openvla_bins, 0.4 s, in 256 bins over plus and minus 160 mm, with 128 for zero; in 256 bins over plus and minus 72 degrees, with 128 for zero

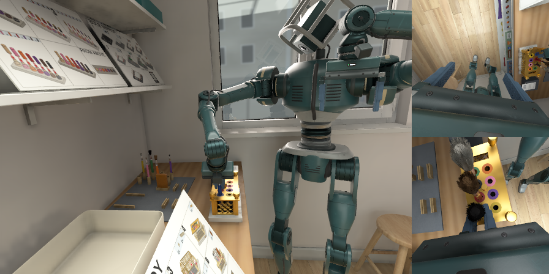R 53 186 823, 11 71 69, 99 -3 -13, 15. L 382 -82 576, 6 97 24, -84 -8 54, 110. Base. Camera 517, -6 -97 -24

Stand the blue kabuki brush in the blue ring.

128 128 128 128 128 128 73 128 128 128 128 128 128 255 128 128 128
